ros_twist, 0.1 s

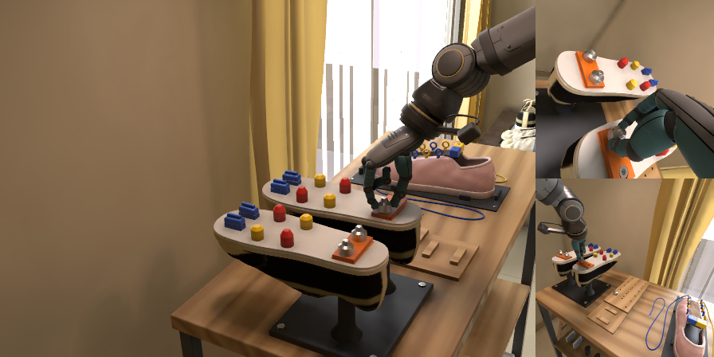R 480 95 182, -1 0 -100, 82 57 -1, 7, tips 12 27 104, 12 55 106, 6 37 53. Base. Camera 169 875 612, 50 -76 -42, -85 -53 -6

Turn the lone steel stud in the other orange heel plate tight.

twist: {linear: {x: 0.000, y: 0.000, z: 0.000}, angular: {x: -0.02, y: -0.02, z: -1.10}}
gripper: {position: 0.000}
thumb: {thumb_x: 0.000, thumb_y: 0.000, thumb_z: 0.000}
index: {index_x: 0.000, index_y: 0.000, index_z: 0.000}
middle: {middle_x: 0.000, middle_y: 0.000, middle_z: 0.000}
cmd_vel: {linear: {x: 0.000, y: 0.000}, angular: {z: 0.00}}
